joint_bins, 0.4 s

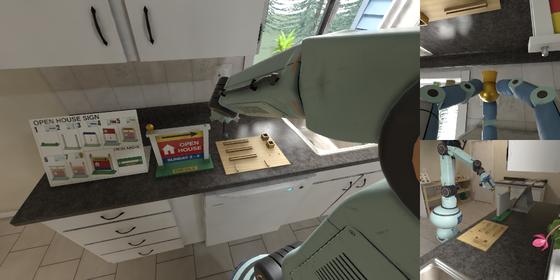R joints 16 -13 125 -53 22 7, 435 -206 302, 58 -50 -64, 80 47 36, 19, tips 0 -18 145, 14 9 145, -15 8 146. Torso joints 285. Base. Head -37 41. Camera 39 159 634, 60 -45 -66, -60 -80 0

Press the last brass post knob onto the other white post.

92 150 106 124 158 157 6 128 130 126 126 126 126 130 126 126 128 128 128 128 128 128
